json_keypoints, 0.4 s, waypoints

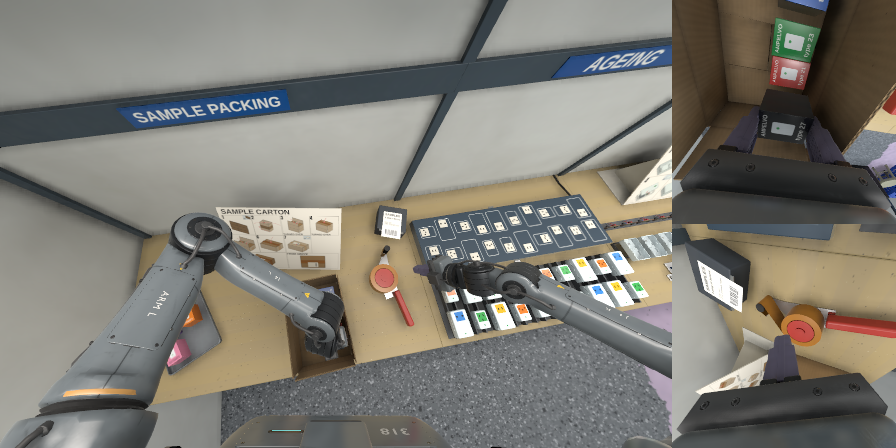R 372 -276 983, 30 41 -86, -82 -34 -45, 0. L 154 10 951, -12 -10 -99, 21 -98 7, 63. Base. Head 0 67. Camera 218 0 1732, 39 0 -92, 0 -100 0
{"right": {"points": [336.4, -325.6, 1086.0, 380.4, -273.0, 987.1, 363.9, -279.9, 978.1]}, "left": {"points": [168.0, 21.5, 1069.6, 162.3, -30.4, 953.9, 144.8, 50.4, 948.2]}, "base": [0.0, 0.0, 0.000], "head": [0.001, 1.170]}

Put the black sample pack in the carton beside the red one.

{"right": {"points": [336.4, -325.7, 1086.3, 380.5, -273.0, 987.4, 364.0, -279.9, 978.4]}, "left": {"points": [151.6, 15.8, 1004.6, 141.9, -36.1, 890.2, 125.6, 38.7, 883.5]}, "base": [-0.1, -0.1, 0.000]}
